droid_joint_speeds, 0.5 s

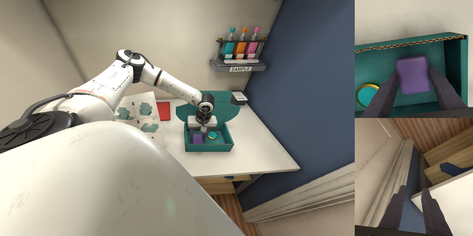R joints 120 51 -111 118 91 -71 52, 478 -192 241, 34 8 -94, -24 97 0, 30. L joints 93 52 -118 100 -97 65 -79, 461 296 23, 5 5 -100, -77 63 0, 57. Torso joints 385. Base. Head 50 44. Camera 122 63 558, 46 56 -69, 77 -64 0

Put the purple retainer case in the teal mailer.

[0.00, 0.01, 0.00, 0.01, 0.00, 0.00, 0.00, 0.77, 0.00, 0.00, 0.00, 0.01, 0.00, 0.00, 0.00, 0.44, 0.000, 0.000, 0.000, 0.000, 0.00, 0.00]
